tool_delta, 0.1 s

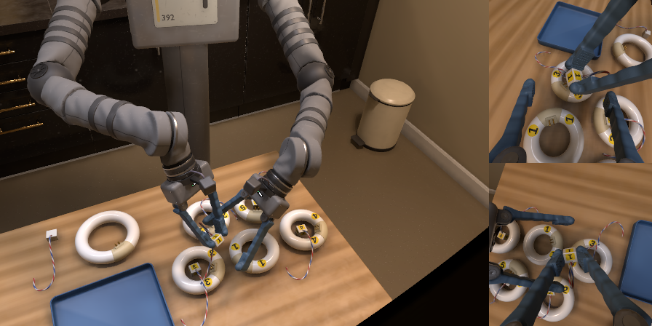R -35 715 512, 38 88 -28, -64 3 -77, 22. L -11 751 519, -61 70 -39, -55 -1 84, 124. Camera 835, 3 70 72, 100 -4 0

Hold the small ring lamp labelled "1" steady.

R509477502477499532478 L478493475494503505500
